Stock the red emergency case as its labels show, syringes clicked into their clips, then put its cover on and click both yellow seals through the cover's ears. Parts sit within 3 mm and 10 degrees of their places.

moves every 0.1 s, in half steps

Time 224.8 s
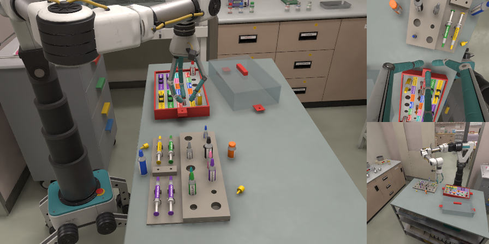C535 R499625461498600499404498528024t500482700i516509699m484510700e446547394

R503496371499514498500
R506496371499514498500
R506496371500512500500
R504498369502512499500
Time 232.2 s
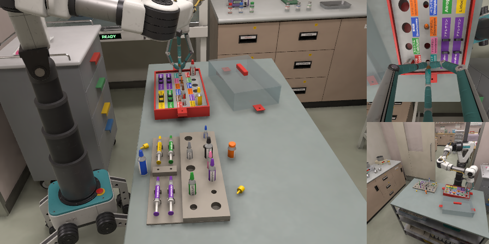C535 R494639553499600501412499547007t500492699i509506699m491506699e482563465

R498498501
hold
R498500501501500502500
R500500500502500503500
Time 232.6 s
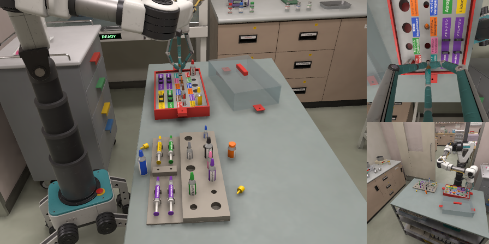C535 R494639553499600500412499547007t500492699i509506699m491506699e482563465

R500504500504500505500
R501506502503500508500
R500510503
R498514501
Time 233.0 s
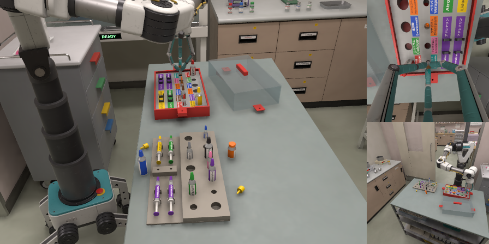C535 R494641553495600502412495547007t500492699i509506699m491506699e482564464

R497522500501500502500
R497528500
R497526500
hold
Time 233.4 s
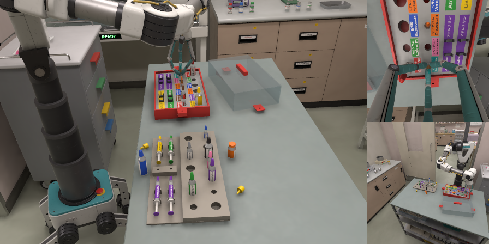C535 R494645553495600503412494547007t500492699i509506699m491506699e481567464

hold
hold
hold
Rt500505499i491496497m509496497
R498496501t500499500i500500501m500500501
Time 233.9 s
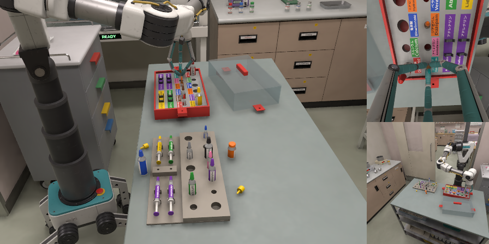C535 R494646553495600503412494547007t500492699i509506700m491506700e481567464

R498494501i501500500m499500500
R498490501t500499499i501501499m499501499
R497470502t500498500i501501499m499501499
R497444502t500497500i502501500m498501500
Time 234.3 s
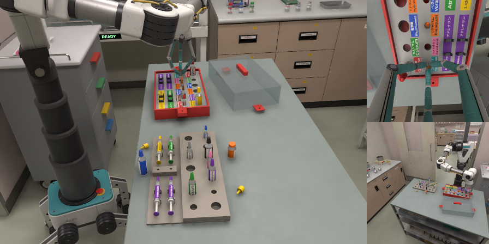C535 R494643553495600503412494547012t500489699i511507699m489507699e481566464

R499410498t500491500i507504500m493504500
R500390487499498498500t500491500i506503500
R506402452499494498500m495502500
R509430414499490498500
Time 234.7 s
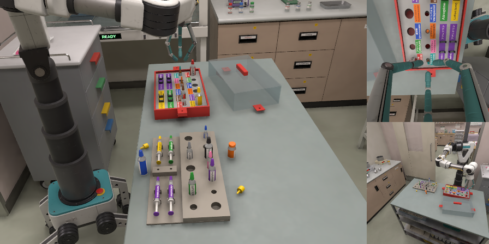C535 R495627549496600502411495545028t500480699i517510700m483510700e483559461

R514464382500488500500
R518486367500486500500
R518496364500486500500
R518498364499484498500
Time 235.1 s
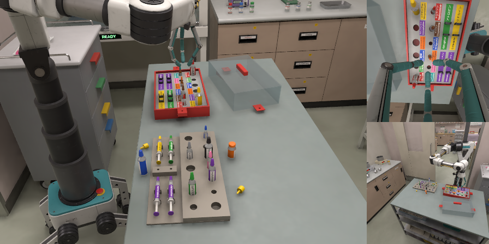C535 R498624526496600503408495538028t500480699i517510700m482510700e479556441

R518498367499486498500
R518498367499486498500
R518498367497486500500e446482395
R516498365497484500500e441478399
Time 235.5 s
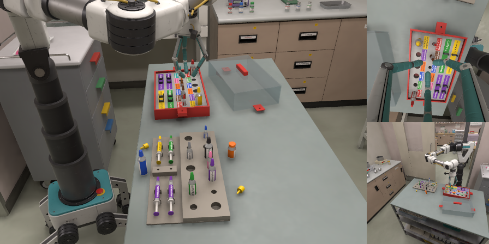C535 R502624503497600502405496530028t500480699i517510700m482510700e470554422

R516498365499484498500e435476401
R516498365499484498500
R518496364499486498500
R519496366499486498500
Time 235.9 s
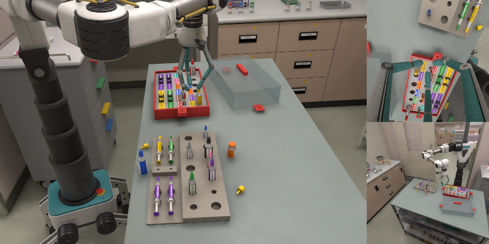C535 R505624479497600501402497521028t500480699i517510700m482510700e459550406

R519498366499486498500
R518498364499486498500
R516496365499486498500
R516496365499486498500
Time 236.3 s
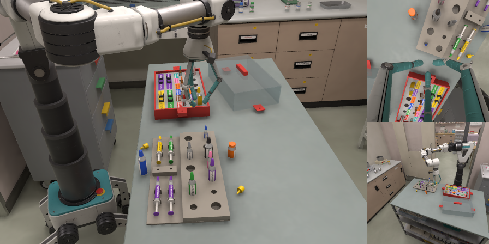C535 R508624458498600501401498513028t500480699i517510700m482510700e447547394

R518496367499484498500
R519498366499484498500
R518498364499484498500
R518500367499486498500
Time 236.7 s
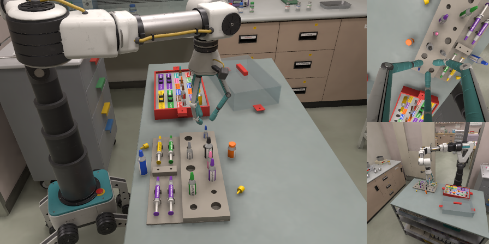C535 R512625432498600501400498503028t500480699i517510700m482510700e437545388

R515512376498486497500
R513528393498488497500
R507548428
R503554465
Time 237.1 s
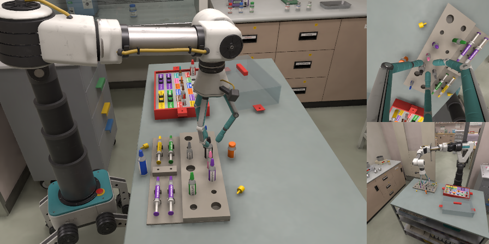C535 R514629415499600500400499497028t500480699i517510700m482510700e432543385

R498542491
hold
hold
hold
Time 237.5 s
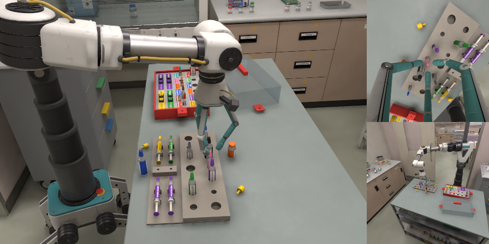C535 R515635414499600500400499497028t500480699i517510700m482510700e432544385

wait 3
R498496504
hold
hold
R497520502502498499500
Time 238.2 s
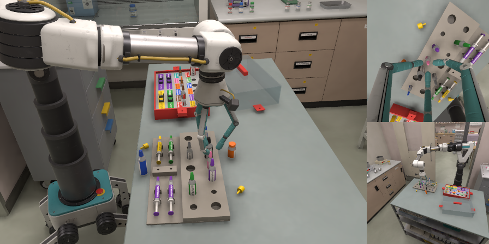C535 R515635414500600500400500497028t500480699i517510700m482510700e432544385

R497546502
R496564501
R497562502
R497542502
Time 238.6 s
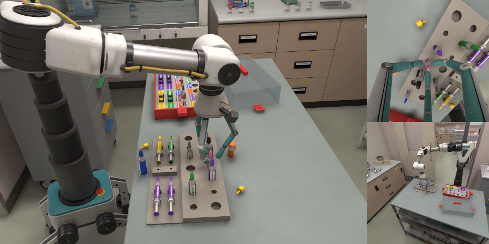C535 R515642414500600500400500496028t500480699i517510700m482510700e433546386

hold
hold
hold
Rt500502500i498498500m503499500
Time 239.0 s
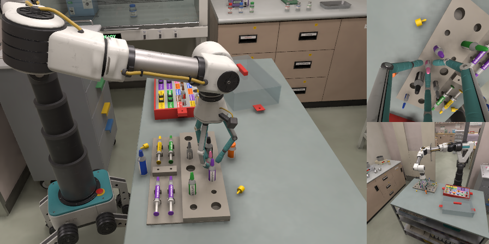C535 R515647414500600500400500496028t500480699i517510700m482510700e434547386

Rt500504500i496497500m504497500
Rt500504500i496497500m504497500
Rt500504500i495498500m504497500
Rt500504500i495498500m505498500
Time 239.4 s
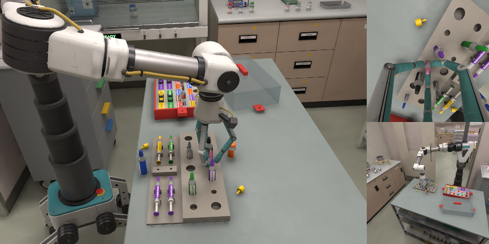C535 R515647414500600500400500496016t500485699i512507700m488507700e434547386

Rt500504500i495498500m505498500
Rt500505500i500499500m505498500
Rt500503499i495497498m505497498
Rt500507497i489493495m510493495
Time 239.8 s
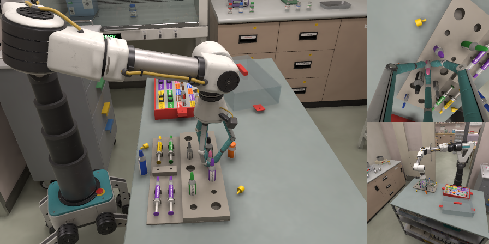C535 R515646414500600500400500496013t500487700i511507700m490506700e434547386

Rt500509496i484491493m513491494
R496494501t500508497i488493495m510494495
R496476501m510495496
R498452501
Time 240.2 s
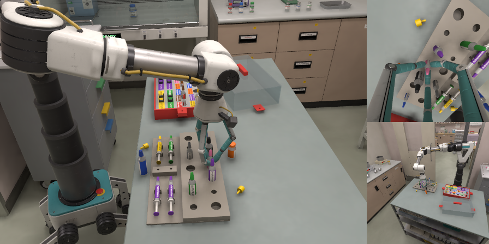C535 R515645414500600500400500496011t500487699i510506699m490505699e433546386

R498418501
R498394504
R496378511
R493378526t500508497i488493495m511494495
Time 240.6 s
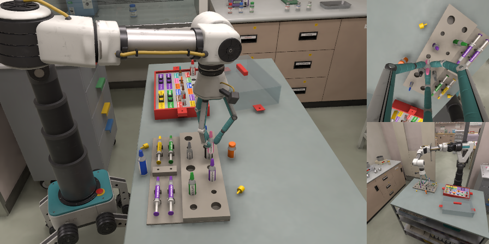C535 R515627415500600501400500496011t500487699i510506699m490505699e431543384

R487406561
R482442598i487492495m512493495
R479474623t500509497e538508519
R477490633e547508524
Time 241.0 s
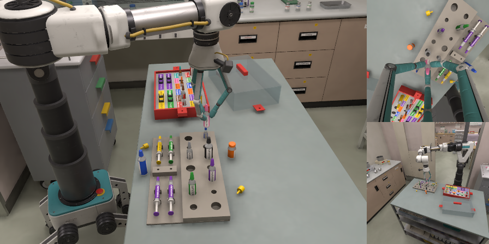C535 R512618431500600500400500496011t500487699i510506699m490505699e434543386

R475496637m513493495
R474498635i486491494
R474498635t500510497
R475496634501500502500m514493495
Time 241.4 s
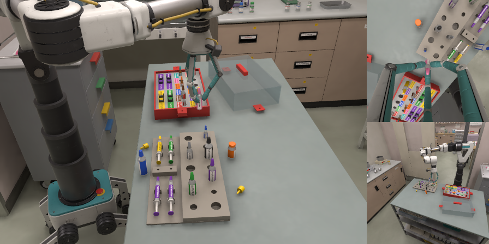C535 R508618454500600500400500496011t500488699i510506699m490505699e443545391

R476496635
R475498634i485491494e566516558
R474498635t500511496m514492494e565510561
R474498635e566512568
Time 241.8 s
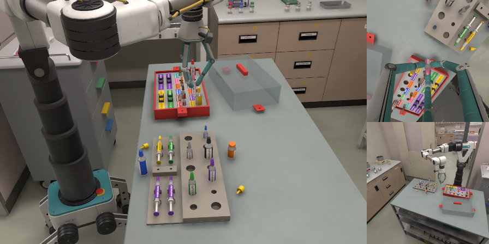C535 R505618474499600500400499496011t500488699i510506699m490505699e455548401

R475496634
R475496634
R475498634
R474498635
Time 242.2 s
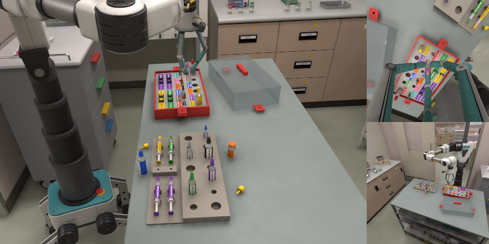C535 R501618500499600500400499496011t500488698i510506699m490505699e467551416

R475498634500502500500
R475496634
R475496634
R475500634e541504610
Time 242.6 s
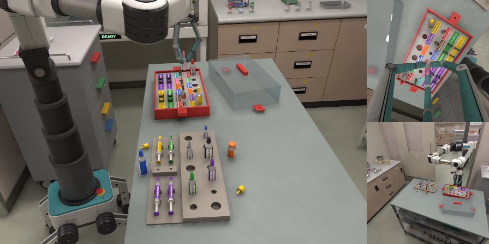C535 R498618523499600500400499497011t500488698i510506699m490505699e477553435

R476514625t500510497i484490493m515492494
R478536611
R484566576
R489588544
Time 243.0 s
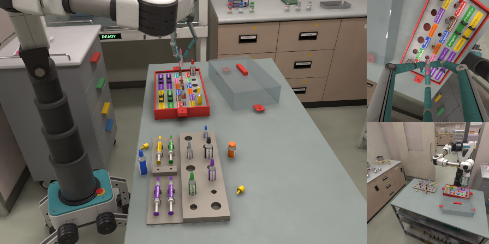C535 R495625541499600500400499497011t500488699i510506699m490505699e482556453

R494590515
R495574504
R497544500
R497522500
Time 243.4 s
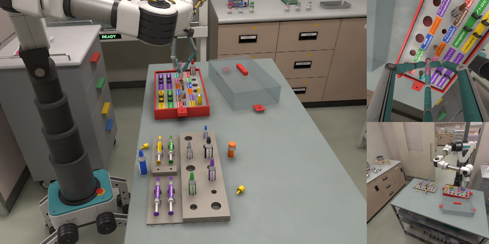C535 R494637542499600500400499497011t500488699i510506699m490505699e481562454

hold
hold
hold
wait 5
R494500499503500500500
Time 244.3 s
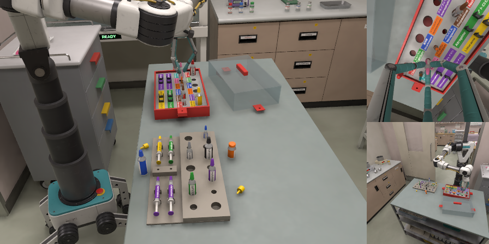C535 R495638542499600500400499497011t500488699i510506699m490505699e481563454

R494506499
R496512498504500502500
R497518500
R498526501
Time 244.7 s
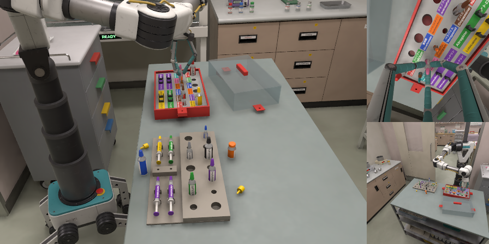C535 R494640541498600502400498497011t500488699i510506699m490505699e480564452

R497528502
R496522501
hold
hold
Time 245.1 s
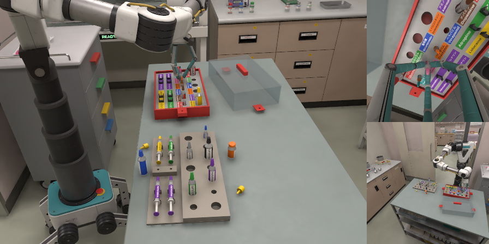C535 R494644541498600502400498497011t500488699i510506699m490505699e480566452

hold
R498496501t500508498i488492496m511494496
Rt500503500i496497499m504498499
R498494501t500499500i501500500m499500500
R497490502i501501500m499501500
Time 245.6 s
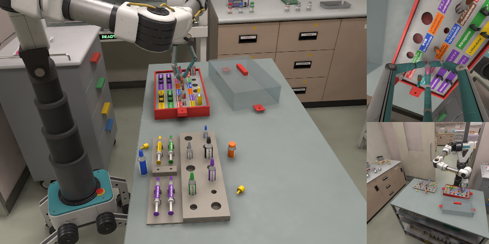C535 R494644541498600502400498497013t500487699i511507700m490506699e480566452

R497470502t500498499i501501499m498501499
R497446500t500498500i502501500m498501500
R499414496t500494500i505503500m494503500
R501398482i506503500m494504500
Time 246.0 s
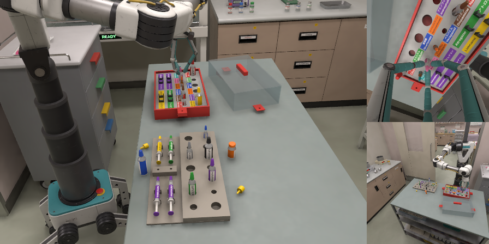C535 R494636541498600503400499497019t500483699i514508699m487507699e480563452

R505410448m495503500
R511440410
R516472381t500499500
R518488371
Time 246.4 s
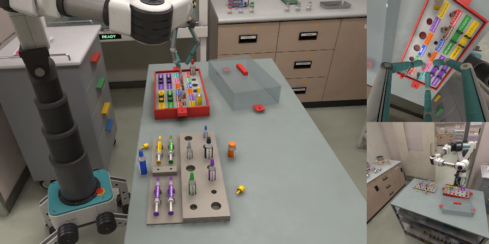C535 R496624529499600503400499497029t500479699i518511699m482510699e478557440

R519496368
R517498370497500500500
R517498370e444482396
R516498371e439480400
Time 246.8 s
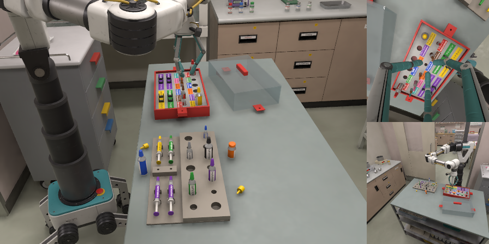C535 R499624508499600502400499497029t500479699i518511699m482510699e470555421

R517498370e435478404
R517498370e431478409
R517498370
R517498370
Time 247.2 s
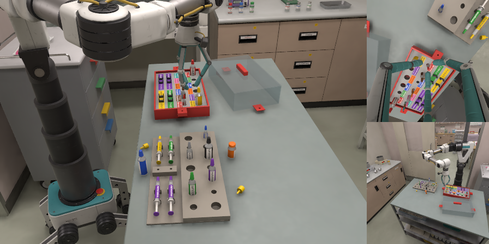C535 R503624483499600502400499497029t500479699i518511699m482510699e458551405

R517498370
R519498368499500498500
R517496370
R517496370497500500500
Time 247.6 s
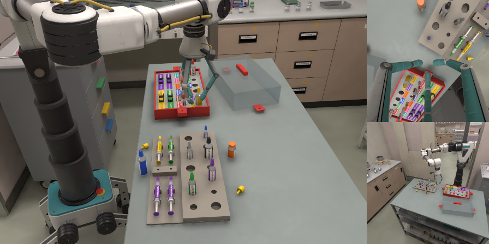C535 R506625463499600502400499497029t500479699i518511699m482510699e446547394

R517496370
R517498370
R517498370
R517496370499500498500
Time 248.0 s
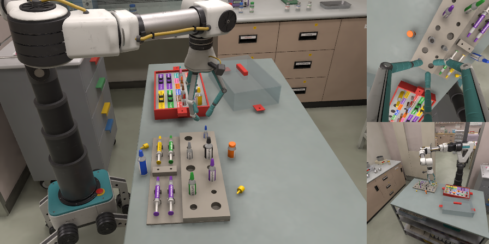C535 R509625440499600501400499497029t500479699i518511699m482510699e436544387

R517496370
R517498370
R517502372
R516508381497500500500
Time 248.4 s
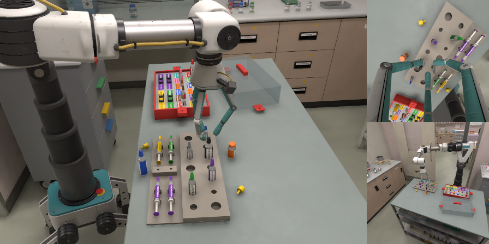C535 R513625414499600501400499497029t500479699i518511699m482510699e430542384

R510526416
R504540453
R499536486
R497518500499500498500
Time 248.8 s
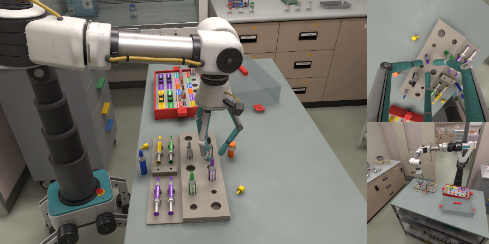C535 R515631403498600500400498497029t500479699i518511699m482510699e429542383

hold
hold
hold
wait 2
R497512500
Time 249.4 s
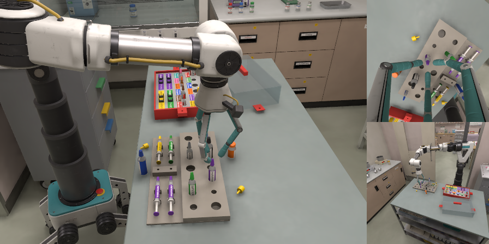C535 R515631403499600500400499497029t500479699i518511699m482510699e429542383

R497528500
R497546500499500498500
R498556501
R498554501
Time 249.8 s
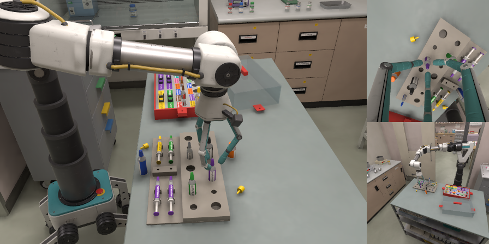C535 R515638402500600500400500497029t500479699i518511699m482510699e430544384

R497544502
R497526502
hold
hold
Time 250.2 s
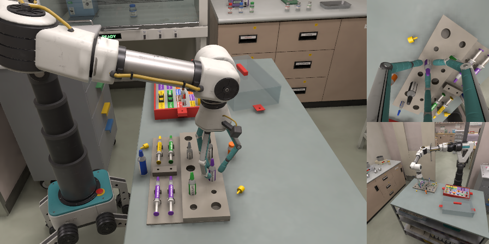C535 R515644402500600500400500497029t500479699i518511699m482510699e431545384

hold
Rt500501500i498499500m502499500
Rt500503500i496498500m504498500
hold
Rt500503500i496498500m504498500
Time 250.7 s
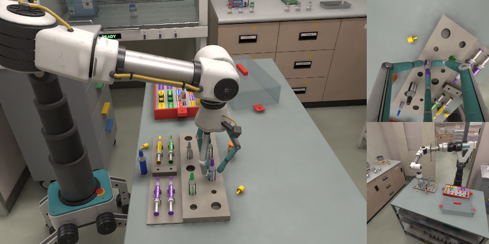C535 R515644402500600500400500497022t500482699i515509699m485508699e431545384

Rt500503500i496498500m503498500
Rt500503500i496498500m503498500
Rt500503500i496498500m503498500
Rt500503501i496497500m504498500
Rt500501500i497498499m503498499
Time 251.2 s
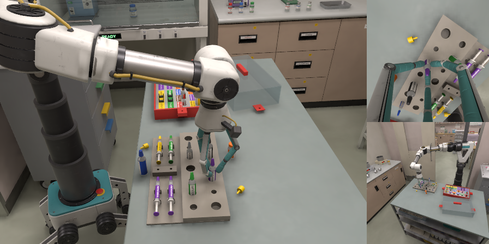C535 R515644402500600500400500497015t500485700i511507700m488507700e431545384

Rt500505498i491495496m509495496
Rt500510496i486492494m514492494
Rt500512496i485492494m515492494
R497494502t500511496i486492494
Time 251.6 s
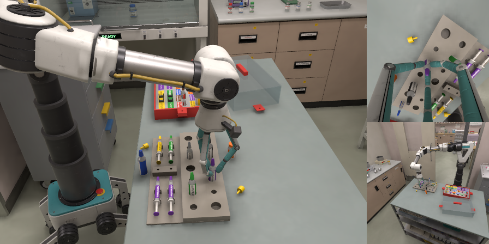C535 R515644402500600500400500497013t500486699i510506699m489506699e431545384

R497474502m514492494
R498450501
R498416501
R498390504
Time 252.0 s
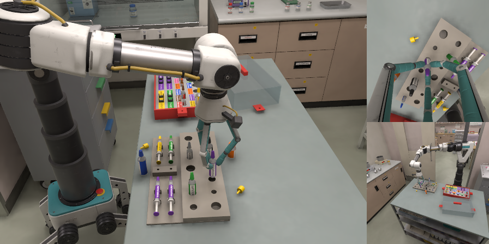C535 R515636402500600500400500497013t500486698i510506699m489506699e430544384

R497372510
R496370518
R495398555
R493434592500502500500
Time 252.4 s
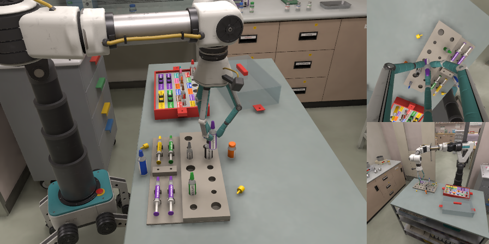C535 R515616407500600500400500497013t500486698i510506699m489506699e428541383

R491470624
R491486634501504502500
R489494638501504502500
R489496638501504502500e553510529
